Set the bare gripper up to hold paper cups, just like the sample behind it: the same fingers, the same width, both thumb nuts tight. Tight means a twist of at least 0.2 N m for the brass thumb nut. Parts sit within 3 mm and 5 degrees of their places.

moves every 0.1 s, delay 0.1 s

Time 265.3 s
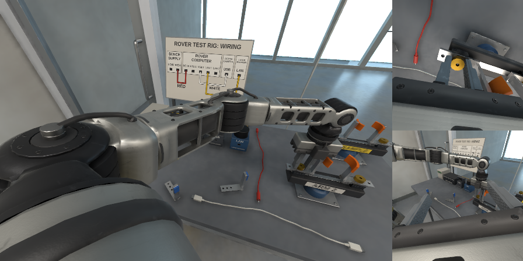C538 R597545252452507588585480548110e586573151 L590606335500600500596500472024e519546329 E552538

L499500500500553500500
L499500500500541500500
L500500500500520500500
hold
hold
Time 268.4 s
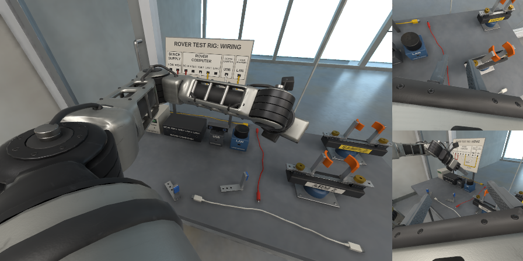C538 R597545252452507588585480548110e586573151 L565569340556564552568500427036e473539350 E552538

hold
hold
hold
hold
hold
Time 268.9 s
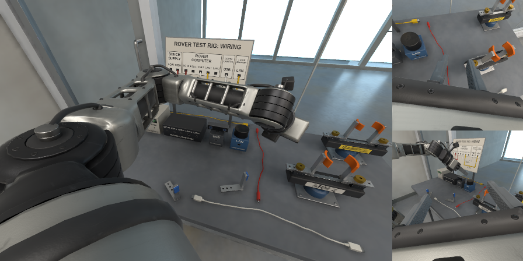C538 R597545252452507588585480548110e586573151 L565569340556565552568500427036e473539350 E552538

hold
hold
hold
hold
hold
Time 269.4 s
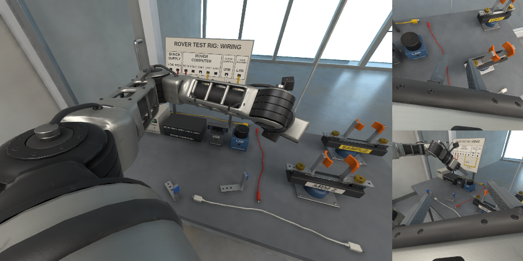C538 R597545252452507588585480548110e586573151 L565569340556565552568500427036e473539350 E552538

done
